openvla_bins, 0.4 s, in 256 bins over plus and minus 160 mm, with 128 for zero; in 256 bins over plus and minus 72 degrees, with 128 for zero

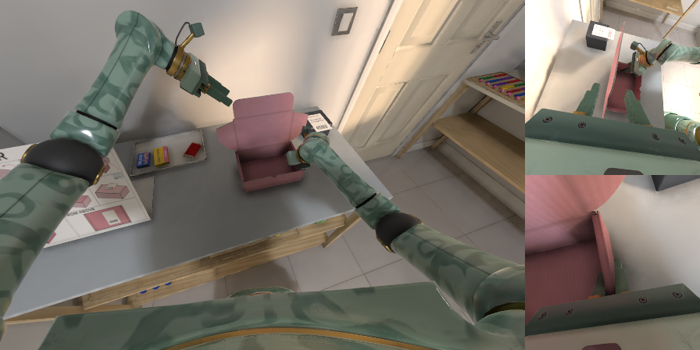R 131 -56 725, -12 12 99, 97 -20 14, 9. L -106 -229 508, 69 27 67, 26 78 -58, 46. Base. Camera 1356, 0 -58 -81

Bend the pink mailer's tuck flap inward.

128 128 128 128 128 128 0 143 133 143 128 128 128 96 128 128 128
